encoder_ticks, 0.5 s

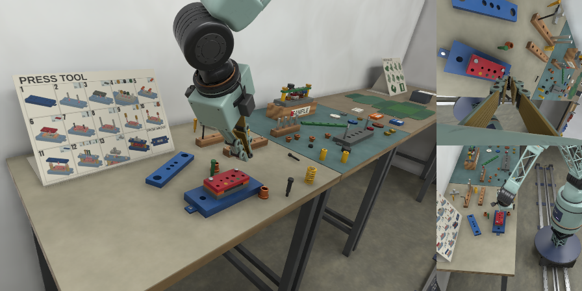R joints -14 33 113 -36 59 50, 653 -20 979, -15 -56 -82, -12 -81 58, 10. Torso joints 73. Base. Camera 491 623 1292, 31 -85 -42, -92 -38 10
1889,2426,3330,1636,2717,2611,10,73,0,0,2048

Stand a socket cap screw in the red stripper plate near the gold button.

1839,2412,3367,1566,2666,2236,0,73,0,0,2048
